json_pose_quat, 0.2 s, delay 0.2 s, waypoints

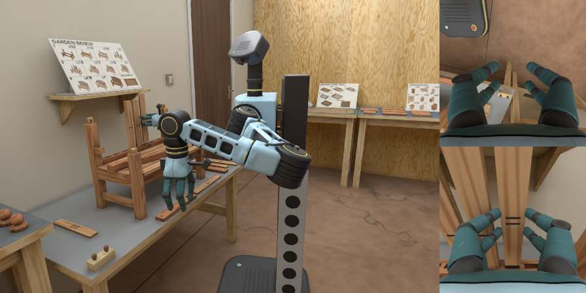R 693 -291 383, 96 -28 0, -28 -96 2, 33, tips 19 -24 130, 19 25 130, -19 25 130, -19 -25 130. L 215 469 295, 0 0 -100, 0 100 0, 43, tips 18 30 131, 19 -30 131, -19 -30 131, -19 30 131. Base. Camera -45 1135 648, 20 -94 -27, -98 -21 -3
{"right": {"position": [0.693, -0.291, 0.383], "rotation": [0.106, 0.702, -0.094, 0.698], "gripper": 0.033, "thumb": [0.019, -0.024, 0.130], "index": [0.019, 0.025, 0.130], "middle": [-0.019, 0.025, 0.130], "ring": [-0.019, -0.025, 0.130]}, "left": {"position": [0.215, 0.469, 0.295], "rotation": [0.000, 0.002, -1.000, 0.001], "gripper": 0.043, "thumb": [0.018, 0.030, 0.131], "index": [0.019, -0.030, 0.131], "middle": [-0.019, -0.030, 0.131], "ring": [-0.019, 0.030, 0.131]}, "base": [0.000, 0.000, 0.000]}

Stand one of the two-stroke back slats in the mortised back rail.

{"right": {"position": [0.692, -0.291, 0.370], "gripper": 0.019, "thumb": [0.019, -0.006, 0.123], "index": [0.019, -0.005, 0.117], "middle": [-0.019, -0.006, 0.117], "ring": [-0.019, 0.004, 0.118]}, "left": {"rotation": [0.001, 0.000, -1.000, -0.001], "gripper": 0.044, "thumb": [0.018, 0.029, 0.131], "ring": [-0.019, 0.029, 0.131]}, "base": [0.000, 0.001, 0.000]}
